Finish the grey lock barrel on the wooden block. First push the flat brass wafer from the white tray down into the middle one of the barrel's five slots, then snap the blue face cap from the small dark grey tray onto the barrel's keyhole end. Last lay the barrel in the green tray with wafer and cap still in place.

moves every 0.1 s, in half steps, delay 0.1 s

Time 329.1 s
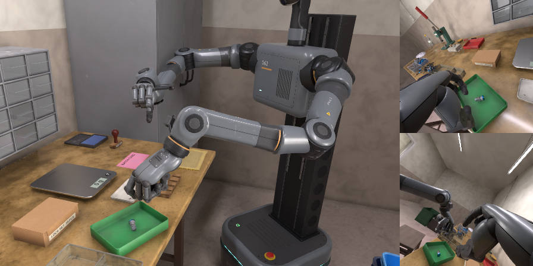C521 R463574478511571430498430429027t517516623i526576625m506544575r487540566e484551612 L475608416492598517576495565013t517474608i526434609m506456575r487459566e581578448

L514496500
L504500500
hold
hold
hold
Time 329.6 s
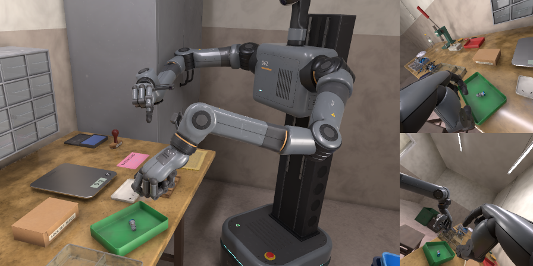C521 R463574478511571430498430429027t517516623i526576625m506544575r487540566e484551612 L477607416493598518576493565013t517474608i526434609m506456575r487459566e585579447

hold
hold
hold
hold
hold
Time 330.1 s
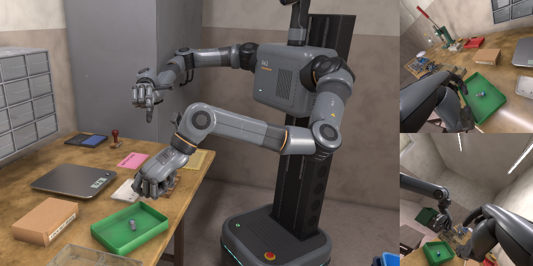C521 R463574478511571430498430429027t517516623i526576625m506544575r487540566e484551612 L477607416493598518576493565013t517474608i526434609m506456575r487459566e585579447

done
